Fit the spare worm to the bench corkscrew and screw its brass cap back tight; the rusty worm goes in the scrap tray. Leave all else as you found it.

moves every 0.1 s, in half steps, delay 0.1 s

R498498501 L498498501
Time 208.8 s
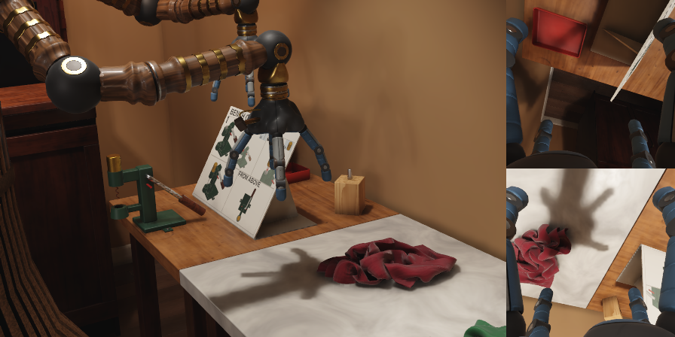C517 R505619616500600500497500600195t500390679i609500679m500609679r391500679e408555576 L491601773500600500503500400195t500610679i610500679m500390679r390500679e408538837

L498500501
R497500499e506494506 Le503496494
Re504488507 Le503492494
Re503484510 Le502488492
Re504480511 L496500500e500486491
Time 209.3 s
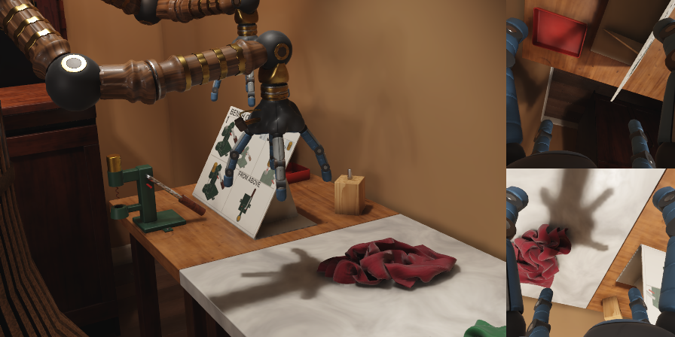C517 R505619616500600500497500600195t500390679i609500679m500609679r391500679e408554576 L491601773500600500503500400195t500610679i610500679m500390679r390500679e408537837

Re502476512 Le500482491
Re503474514 L497500499e500480488
Re503472514 Le500478488
Re503470514 Le500476488
Re503470514 Le500476488
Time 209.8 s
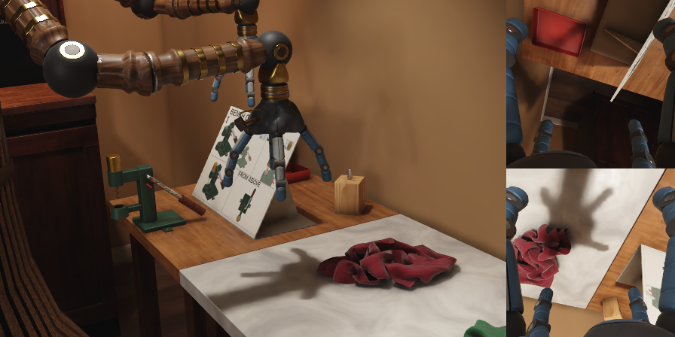C517 R505619616500600500497500600195t500390679i609500679m500609679r391500679e407547578 L491601773500600500503500400195t500610679i610500679m500390679r390500679e407532835

Re503470514 Le500476488
Re503472514 Le500478488
Re505474513 Le500480488
R498496501e507476512 L497496499e501482490
Re506480511 Le502486492
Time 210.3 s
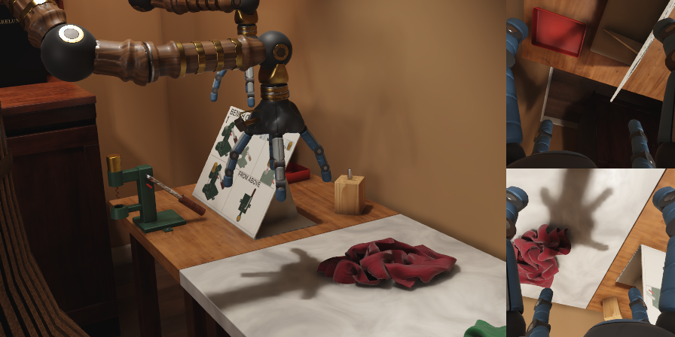C517 R505619616500600500497500600195t500390679i609500679m500609679r391500679e406540581 L491601772500600500503500400195t500610679i610500679m500390679r390500679e406526834

hold
Re507492508 Le503494494
hold
hold
hold
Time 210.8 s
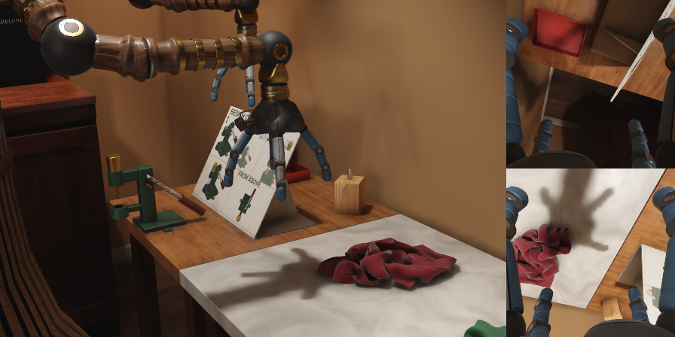C517 R505619616500600500497500600195t500390679i609500679m500609679r391500679e406537582 L491601772500600500503500400195t500610679i610500679m500390679r390500679e405523833

hold
R486496512500510500500t500502500i498500500m500498500r502500500 L492488502500512500500t500498500i498500500m500502500r502500500
R472494529500522500500t500508500i492500500m500493500r508500500 L484478504500524500500t500492500i492500500m500508500r508500500
R457494551500536500500t500512500i488500500m500488500r512500500 L472470506500540500500t500488500i488500500m500512500r512500500
R443492566500548500500t500511500i489500500m500489500r511500500 L459468509500554500500t500489500i489500500m500511500r511500500e490470531
R433492578500558500500t500508500i489500500m500489500r511500500 L442480511500566500500t500492500i489500500m500511500r511500500e480468538
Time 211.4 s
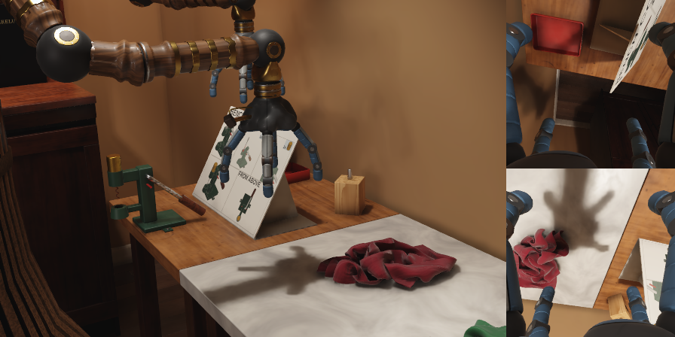C517 R500618622500600500513500599184t500398679i602500679m500602679r398500679e402542583 L488597773500600500485500401184t500602679i602500679m500398679r398500679e404521836

R430492584500562500500t500505500i489500500m500489500r511500500 L433492514500574500500t500495500i489500500m500511500r511500500e469472542
R429492587498562501500t500505500i489500500m500489500r511500500 L425508516500578500500t500495500i489500500m500511500r511500500e464478538
R428494585499564503500t500506500i489500500m500489500r511500500 L422520516499578503500t500494500i489500500m500511500r511500500e461482537
R428494585501564502500t500507500i489500500m500489500r511500500 L427526513499568503500t500493500i489500500m500511500r511500500e466484530
R430494584501562502500t500508500i489500500m500489500r511500500 L438522511501558502500t500492500i489500500m500511500r511500500e473484526
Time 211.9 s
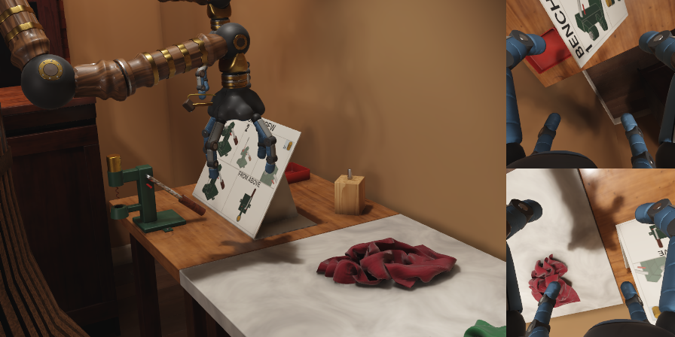C517 R481616645501600500566500575156t500409679i585500679m500585679r415500679e389557595 L469597777501600500425501434156t500591679i585500679m500415679r415500679e393514848

R430494584500562500500t500508500i489500500m500489500r511500500 L454516507501544502500t500492500i489500500m500511500r512500500e482488517
R428494585500564500500t500509500i489500500m500489500r511500500 L468510504498528501500t500491500i488500500m500512500r512500500e490490510
R427494583501564502500t500509500i488500500m500489500r512500500 L483504502498512501500t500491500i488500500m500512500r512500500e497494504
R429494582499562503500t500509500i488500500m500488500r512500500 Lt500491500i488500500m500512500r512500500e504500498
R430494584498562501500t500509500i488500500m500488500r512500500 L498498496501500502500t500491500i488500500m500512500r512500500
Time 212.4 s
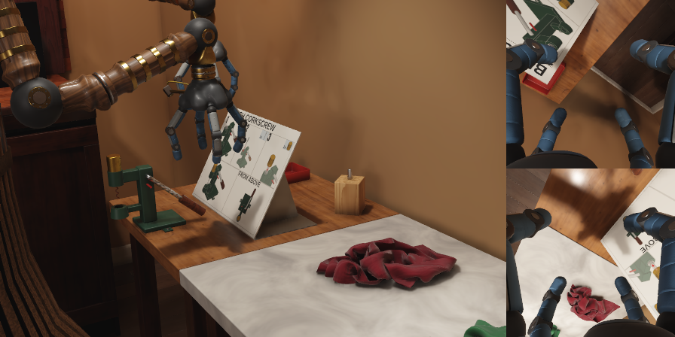C517 R462614669501600500597499523127t500422679i568500679m500569679r432500679e375571616 L458602779501600500406500465126t500578679i568500679m500432679r432500679e387511854

R429494582500562500500t500510500i488500500m500488500r512500500 Lt500490500i488500500m500512500r512500500
R432494576500560500500t500512500i487500500m500487500r513500500 Lt500488500i488500500m500512500r512500500
R438494570500556500500t500512500i487500500m500487500r513500500e481506531 Lt500488500i487500500m500513500r513500500
R437494569500552500500t500512500i487500500m500487500r513500500e508498493 Lt500488500i487500500m500513500r513500500
R439494568500554500500t500513500i488500500m500487500r512500500e524494478 Lt500487500i487500500m500513500r513500500
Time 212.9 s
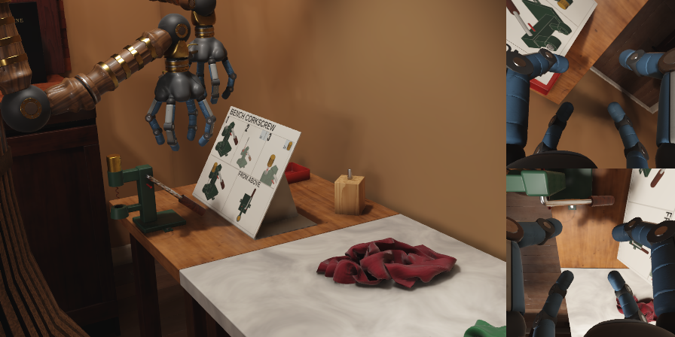C517 R444612691500600500594499466092t500439679i550500679m500551679r450500679e363577635 L458602779500600500406500465092t500561679i551500679m500450679r450500679e388510853

R437496569501556502500t500513499i494500499m500494499r506500499e531492481 Lt500487500i487500500m500513500r513500500
R435494572503556501500t500513499i495500499m500495499r505500499e532492492 Lt500487500i487500500m500513500r513500500
R434492575503556501500t500503499m500497499e532492501 Lt500487499i487500499m500513499r513500499
R433492578503558501500t500507497i485500495m500485495r515500495e534492511 Lt500487499i493500499m500507499r507500499
R433494578502560499500t500502500i499500500m500499500r501500500e534492520 Lt500487500i494500500m500506500r506500500
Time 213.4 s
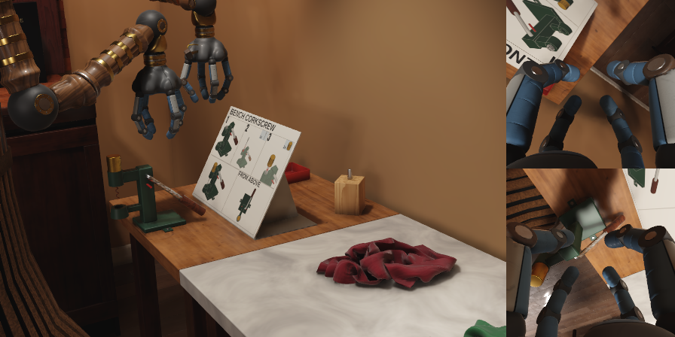C517 R428611712501600499563499423062t500457678i539500679m500539679r461500679e369575633 L459602779500600500406500465053t500541679i531500679m500469679r469500679e388510853

R437494571502558499500e531494527 Lt500489500i496500500m500504500r504500500
R443494566503552501500t500501502e528494530 Lt500498499i495500498m500505498r505500498
R456494549503538501500t500503501e522494527 Lt500489494i479500490m500521490r520500490
R470496533503526501500t500508497i488500495m500488495r512500495e512496518 Lt500497500i499500500m500501500r501500500
R483498514503514501500t500517492i474500488m500474488r526500488 Lt500491497i490500495m500511495r511500495
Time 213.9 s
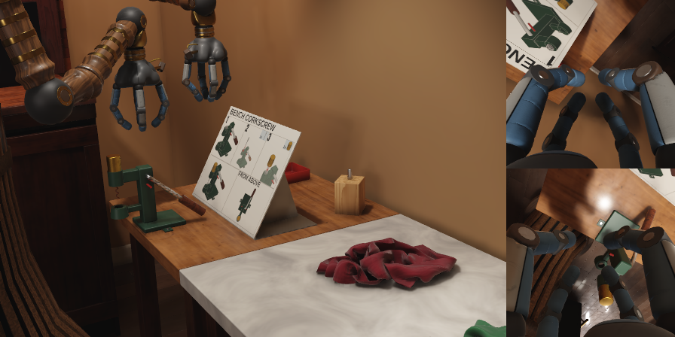C517 R412609731501600499519499402057t500460679i537500678m500537678r463500678e376574640 L458602779500600500406500465028t500527677i521500676m500479676r479500676e388510853

Rt500500501i502500501m500502501r498500501 Lt500485492i481500488m500519488r519500488
Lt500502502i507500503m500493503r493500503
Ri517500507r483500507 Lt500501501i500500501m500500501r500500501
Lt500509506i514499507m500487507r486499507
Rt500499500
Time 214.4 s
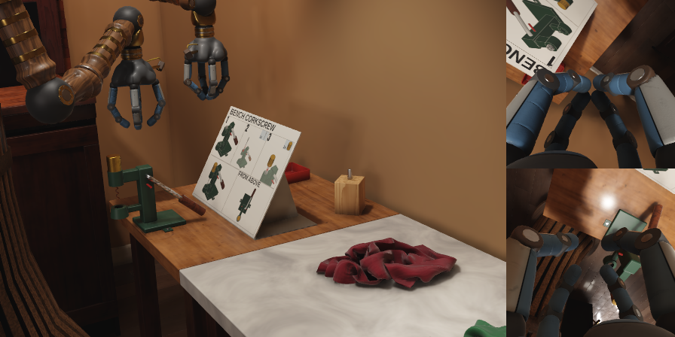C517 R410609733500600500513500401052t500463679i535500678m500535678r465500678e376574641 L458602779500600500406500465016t500520676i516501675m500484675r485501675e388510853

hold
R497498495 L496496497m500496501
Re510496497
hold
hold
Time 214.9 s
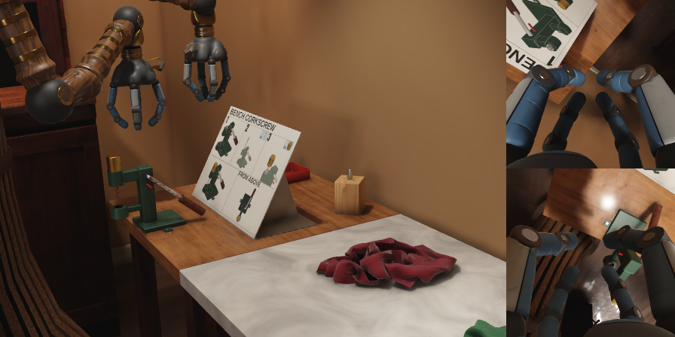C517 R410609733500600500513500401055t500462679i537500679m500537679r462500679e376574640 L458601779500600500406500465029t500524679i524500679m500476679r476500679e388510853

hold
B499500497
B498501488
B495503475
B492505462
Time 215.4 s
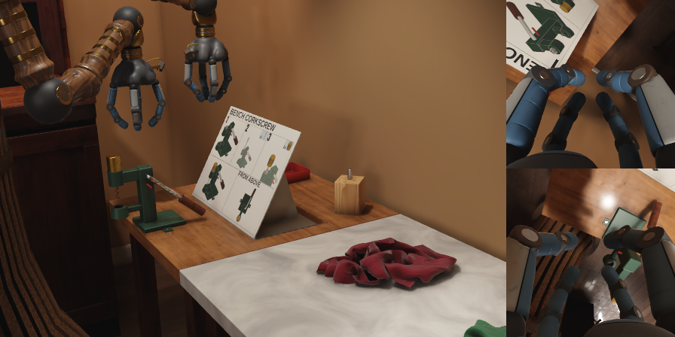C517 R410609731500600500510500401055t500462679i537500679m500537679r462500679e375574639 L460601776500600500405500468029t500525679i524500679m500476679r476500679e390510852

B490507451
B489508441
L496498497 B488509434
B487509429
B486510426
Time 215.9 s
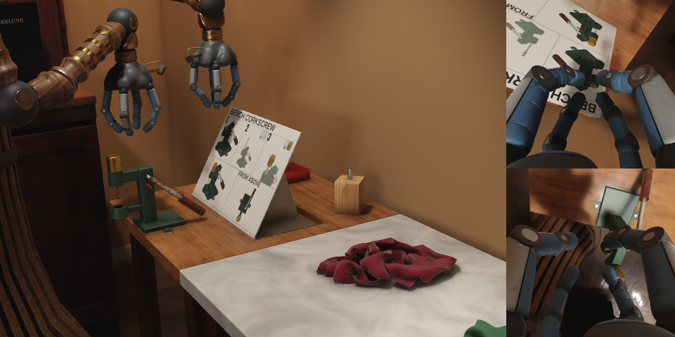C517 R409609715500600500489500401055t500462679i537500679m500537679r462500679e357574634 L466601749500600500401500488029t500525679i524500679m500476679r476500679e413510840

B486510425
B486510428
B487509433
B488508440
B490506449
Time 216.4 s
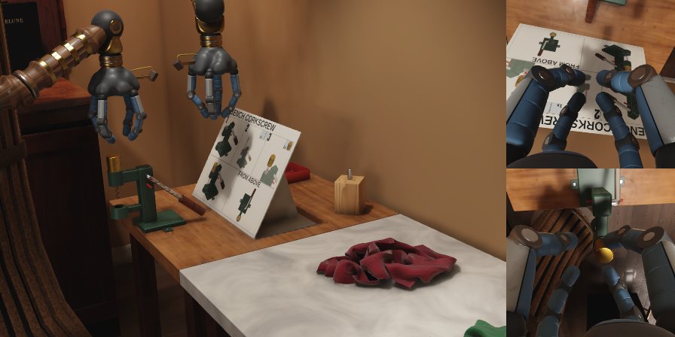C517 R402609697500600500462500407055t500462679i537500679m500537679r462500679e329574632 L466601713500600500401500516029t500525679i524500679m500476679r476500679e440510815

B493505459
B495503471
B497502485
hold
hold
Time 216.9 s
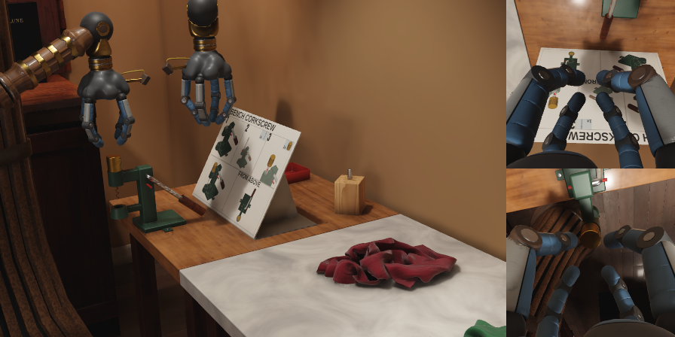C517 R398609689500600500452500412055t500462679i537500679m500537679r462500679e316574634 L464601698500600500404500527029t500525679i524500679m500476679r476500679e450510799

hold
hold
hold
R497510499500506500500t500505500i496500500m500496500r504500500
R500522500500512500500
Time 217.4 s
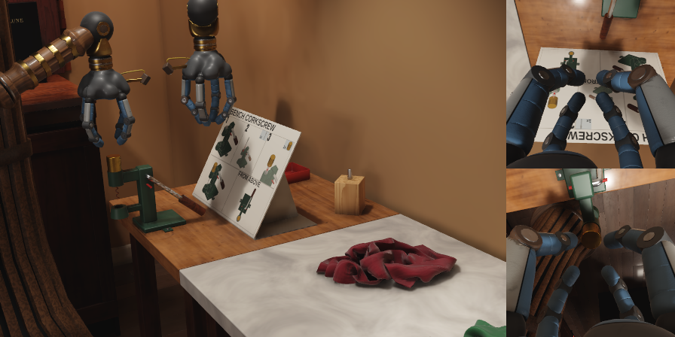C517 R398609689500600500452500412055t500463679i537500679m500537679r462500679e316574634 L464601699500600500404500527029t500525679i524500679m500476679r476500679e450510800

R501536502500520500500i495500500m500496500r505500500
R504546503500526500500t500503498i495500498m500495498r505500498
R501546502501528497500t500509496i486500494m500486494r514500494
R497540499501528497500t500503500i497500500m500497500r503500500
R496530500500522500500t500501502i500500502m500500502r500500502
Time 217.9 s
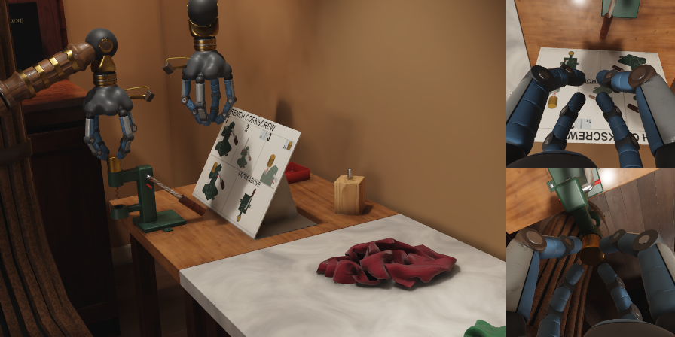C517 R399621690500600500434500425035t500472676i527500676m500527676r474500676e311576641 L464601699500600500404500527029t500525679i524500679m500476679r476500679e450510800

R496520502500514500500t500500502i507500503m500507503r493500503
R497510499t500503501
R496502497499502498500t500505500
Rt500505500
Rt500501500i499500500m500499500r501500500
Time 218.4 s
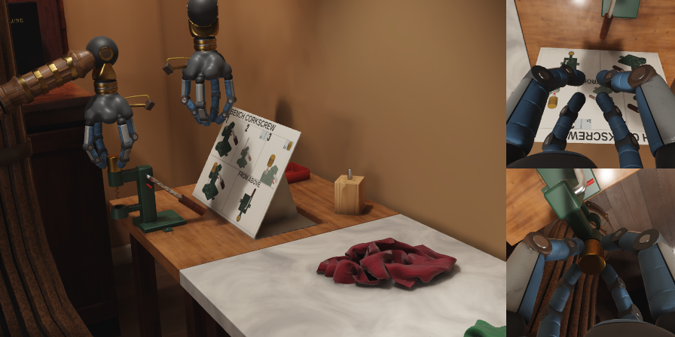C517 R399624690500600500427500432039t500475679i533500679m500533679r468500679e307577645 L464601699500600500404500527029t500525679i524500679m500476679r476500679e450510800

Rt500511493i482500492m500482492r517500492
Rt500522486i467500482m500467482r533500482
Rt500529480i460500473m500460473r540500473
R494496497i465500476m500464476r532500478
hold
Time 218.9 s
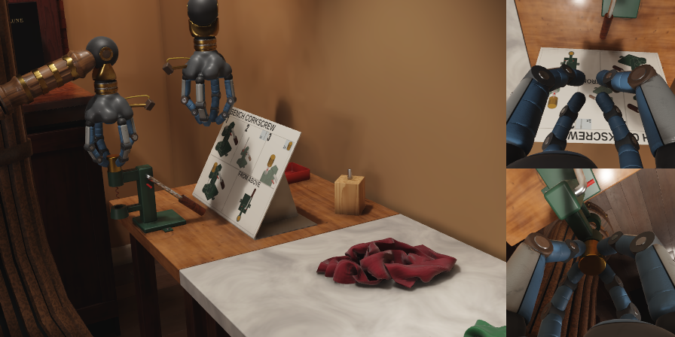C517 R399625690500600500427500432028t500477677i525500676m499526676r477500674e307577646 L464601699500600500404500527029t500525679i524500679m500476679r476500679e450510800

Ri466500477m501466477r531500479
hold
hold
R494496497500496500500
R494496497500484500500
R494496497500448500500
